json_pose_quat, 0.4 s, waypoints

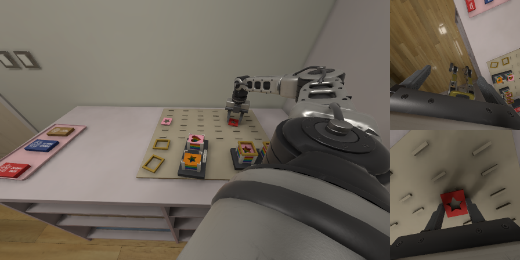R 306 -650 888, 0 0 -100, -93 -36 0, 50. L 481 206 1340, 0 0 -100, 0 -100 0, 110. Base. Head -50 40. Camera 95 -65 1313, 49 -59 -64, -77 -64 0
{"right": {"position": [0.306, -0.650, 0.888], "rotation": [0.000, 0.823, -0.568, -0.002], "gripper": 0.050}, "left": {"position": [0.481, 0.206, 1.340], "rotation": [0.000, 1.000, 0.001, 0.000], "gripper": 0.110}, "base": [0.000, 0.000, 0.000], "head": [-0.872, 0.700]}

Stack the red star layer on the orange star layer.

{"right": {"position": [0.306, -0.637, 0.907], "rotation": [0.000, 0.844, -0.537, -0.002], "gripper": 0.047}, "head": [-0.861, 0.692]}
